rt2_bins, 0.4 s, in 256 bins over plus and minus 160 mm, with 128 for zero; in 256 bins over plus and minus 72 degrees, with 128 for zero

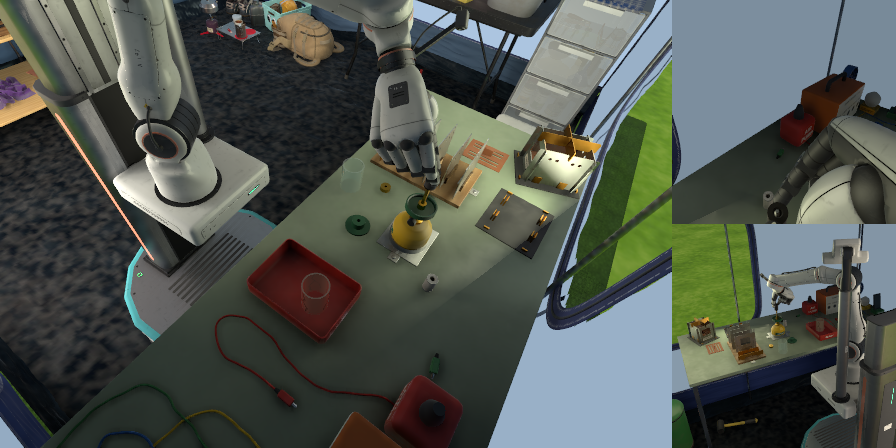R 624 162 226, 47 17 -86, 35 -94 1, 7, tips 22 44 176, 22 84 178, 9 62 94, -14 58 83, -31 58 75. Base. Camera 697 -363 684, -27 54 -80, 84 54 7

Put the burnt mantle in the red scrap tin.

0 124 120 161 128 127 125 255 128 128 128 128 128 128 128 129 128 128 130 127 128 128 128 128 128 128
